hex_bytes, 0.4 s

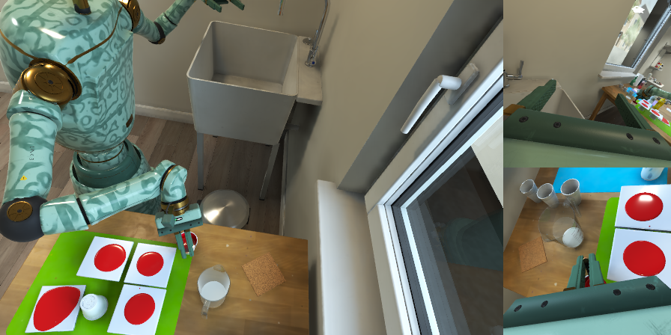R -80 751 304, 25 78 -58, -95 8 -31, 9. L -24 496 1210, 68 7 -73, -72 -13 -68, 110. Camera 849, 9 77 63, 99 -12 0

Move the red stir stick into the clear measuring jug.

94F77360C8F198769CFFF800800800800800800000
